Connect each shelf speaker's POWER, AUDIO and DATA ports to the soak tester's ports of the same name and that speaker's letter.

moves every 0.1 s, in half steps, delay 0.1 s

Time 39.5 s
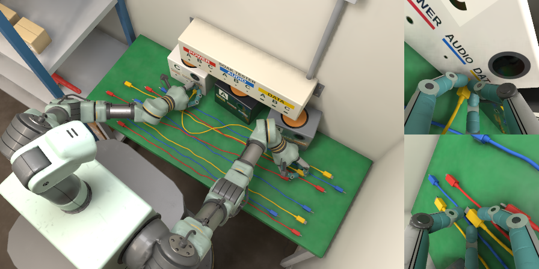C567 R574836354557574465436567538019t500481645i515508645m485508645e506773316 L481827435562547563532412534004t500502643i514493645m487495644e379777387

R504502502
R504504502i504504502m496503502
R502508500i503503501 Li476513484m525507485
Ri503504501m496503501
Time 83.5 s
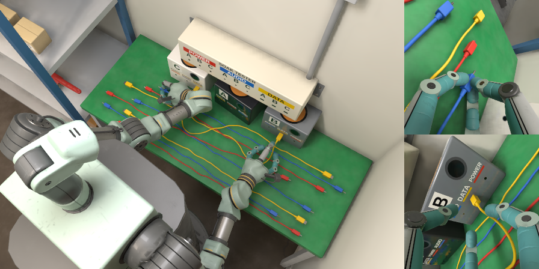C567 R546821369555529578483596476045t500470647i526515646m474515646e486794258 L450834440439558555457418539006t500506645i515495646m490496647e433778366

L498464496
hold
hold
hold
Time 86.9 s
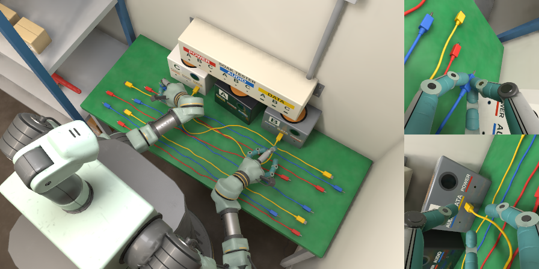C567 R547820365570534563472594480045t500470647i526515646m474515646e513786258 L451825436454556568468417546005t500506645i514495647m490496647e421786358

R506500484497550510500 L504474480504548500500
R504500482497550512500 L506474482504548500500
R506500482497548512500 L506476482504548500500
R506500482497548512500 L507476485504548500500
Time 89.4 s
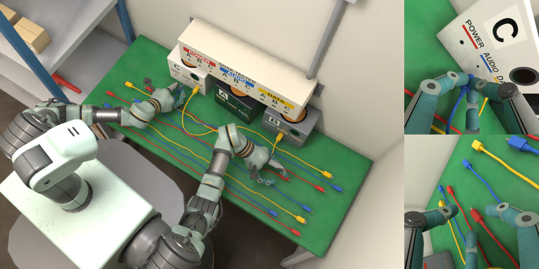C567 R554830350573557462449582526045t500470647i526515646m474515646e487785306 L466827435553549569530413539005t500506645i514495647m490496647e368777384

hold
R502498496 L502498496
hold
R502498496 L502498496
R502498496 L502496496
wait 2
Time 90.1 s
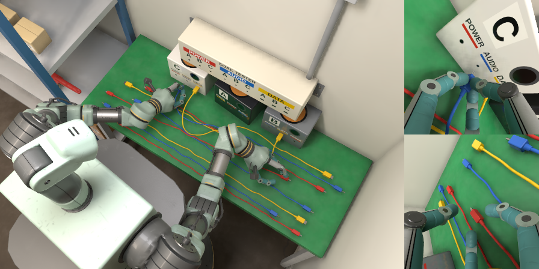C567 R554830349573557462449582526045t500470647i526515646m474515646e488785306 L466827434553549569530413539005t500506645i514495647m490496647e369777384

hold
L503496506500502500500
L507496513500504500500
L508496517
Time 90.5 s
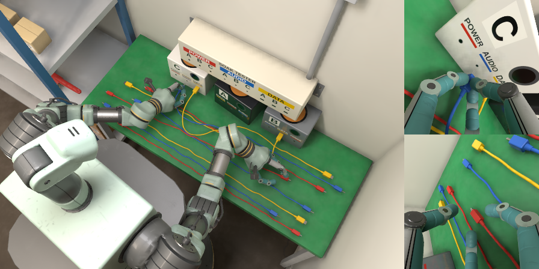C567 R554830349573557462449582526045t500470647i526515646m474515646e488785306 L467827435553549569530413539005t500506645i514495647m490496647e369777384

L509496513
L509496511
L507498507
hold
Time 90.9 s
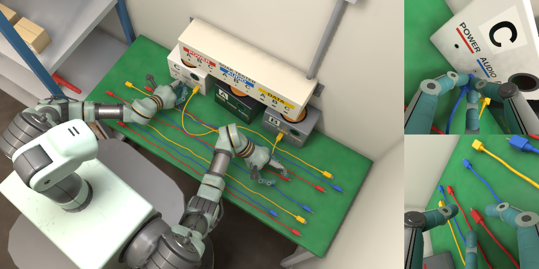C567 R554830349573557462449582526045t500470647i526515646m474515646e488785306 L468827438554549568530413539005t500506645i514495647m490496647e370776386

L502496500
hold
hold
hold
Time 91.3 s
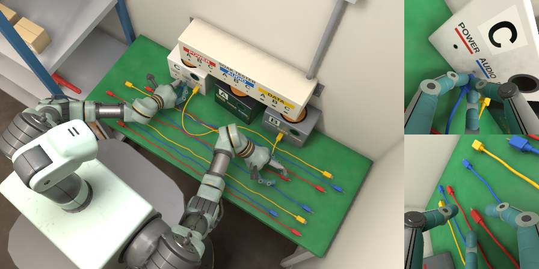C567 R554830349573557462449582526045t500470647i526515646m474515646e488785306 L468827438554549568530413539005t500506645i514495646m490496647e371776386

Lt500495497i486504494m515505492
L504498504t500490495i481507490m520508488
L505496507t500490494i480508489m520509487
L509496509
L509496511t499490494i477509487m522511485
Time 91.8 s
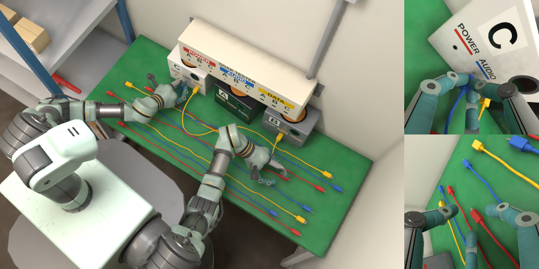C567 R554830349573557462449582526045t500470647i526515646m474515646e488785306 L469827439554549568530413539004t500504644i514495646m491495646e371776387

L509496509t499488492i475511484m524512482
L507496509t499487491i473512482m527513480
L507496511
L509496511t499488492
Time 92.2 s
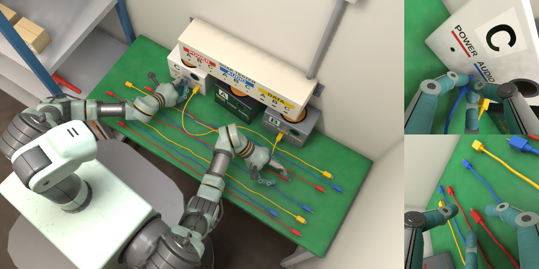C567 R554830349573557462449582526045t500470647i526515646m474515646e488785306 L469827440554550568530413539003t500503644i514495646m491495646e372776387

L509496511
Li473511483
L507496509
hold
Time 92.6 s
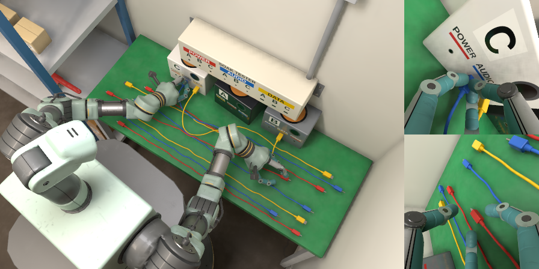C567 R554830349573557462449582526045t500470647i526515646m474515646e488784306 L470827440554550568531413539003t500503643i514495646m491495646e373776388

L505494507
hold
hold
R508508499t500504500i497498500m503498500 L502496502t500491495i479509488m521510486
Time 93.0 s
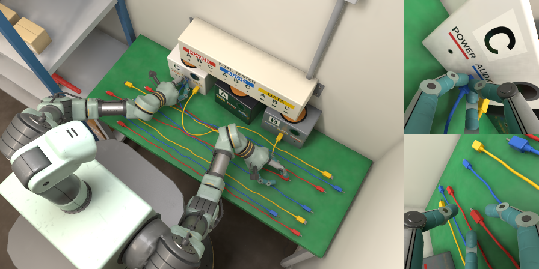C567 R554830349573557462449582526045t500470647i526515646m474515646e488784306 L470827441554550568531413539003t500503643i514495646m491495646e373775388

R516518502t500505500m504498500 L500496496500500500500t500497499i492503497m508504496
R524524502t500505500i497498500 L498496496t500501500i501500500m499500500
R524526500500502498500t500505500i497498500m504498500 L497494494t500502500i501499500m499499500
R520522498t500505500i497498500m504498500 L493492487t500503499i502499499m498499499
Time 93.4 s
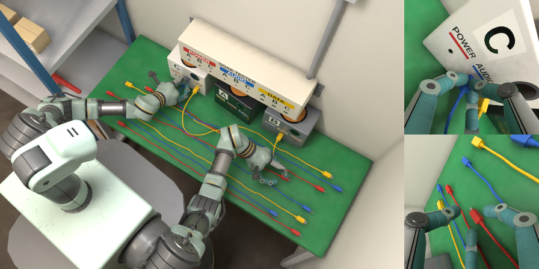C567 R557833350573557462449582526036t500475647i523514646m477513646e491783308 L470827440554550568531413540006t500505644i515494647m489495647e373775388

R513520495t500505500i497498500m504498500 L488486481t500504499i503498499m497498499
R507514495502500500500t500505500i496498500m504498500 L480482474t500516502i510493500m489493500
R503510494t500505500m504498500 L477478470t500521502i513490500m486491500
R503510492t500505500i496498500m504498500 L477476468t500518502i508493500
